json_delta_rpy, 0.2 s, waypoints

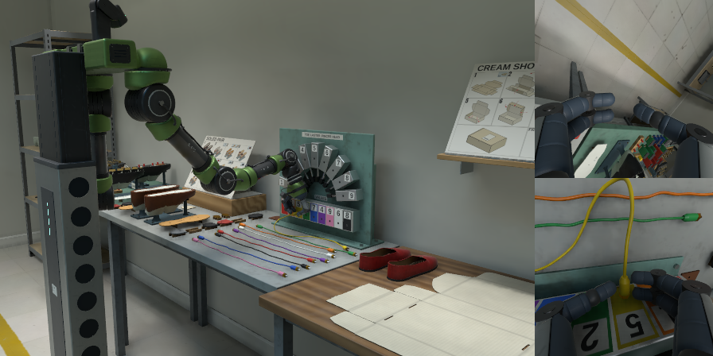R 724 -198 74, 15 24 -96, -9 97 23, 18, tips 0 -18 129, 12 17 130, -12 17 130. L 142 703 141, -13 45 -88, -45 76 46, 23, tips 0 20 130, 12 -19 130, -12 -19 130. Base. Camera -634 -1623 564, 64 75 -17, 76 -65 -1

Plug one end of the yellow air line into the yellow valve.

{"right": {"position": {"x": -1.3, "y": -2.0, "z": 9.2}, "grip": 0.20, "thumb": {"thumb_x": 0.0, "thumb_y": -3.0, "thumb_z": 1.0}, "index": {"index_x": 0.0, "index_y": 3.5, "index_z": 0.2}, "middle": {"middle_x": 0.0, "middle_y": 2.4, "middle_z": 0.6}}, "left": {"position": {"x": 0.1, "y": -0.1, "z": 0.0}, "thumb": {"thumb_x": 0.0, "thumb_y": 0.2, "thumb_z": 0.1}, "index": {"index_x": 0.0, "index_y": -0.3, "index_z": 0.1}, "middle": {"middle_x": 0.0, "middle_y": -0.3, "middle_z": 0.1}}, "base": {"forward": 0.1, "left": 0.0, "turn_left": 0.0}}
